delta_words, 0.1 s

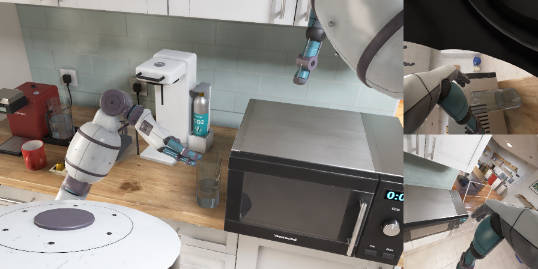R 222 199 572, 0 100 0, 86 0 50, 119, tips 21 -14 152, 30 130 154, 6 130 155. L -41 612 958, 76 58 30, -42 9 90, 119, tips 21 14 152, 30 -130 154, 6 -130 154. Camera 822, 1 50 87, 100 -2 0

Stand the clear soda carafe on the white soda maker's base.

R right 0 L left 4 down 28 near 11 tipaway 4 cw 6 tipright 1
